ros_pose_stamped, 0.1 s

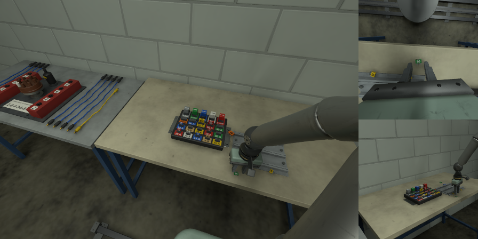R 406 24 37, 0 0 -100, -14 99 0, 31. Base. Camera 10 173 688, 67 20 -71, 28 -96 0
pose: {position: {x: 0.4060, y: 0.0240, z: 0.0371}, orientation: {x: -0.071, y: 0.997, z: 0.002, w: 0.001}}
gripper: {position: 0.0307}
base: {forward: 0.0000, left: 0.0000, turn_left: 0.000}

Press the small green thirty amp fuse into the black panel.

pose: {position: {x: 0.4063, y: 0.0242, z: 0.0328}, orientation: {x: -0.073, y: 0.997, z: 0.001, w: 0.001}}
base: {forward: 0.0000, left: -0.0001, turn_left: 0.000}
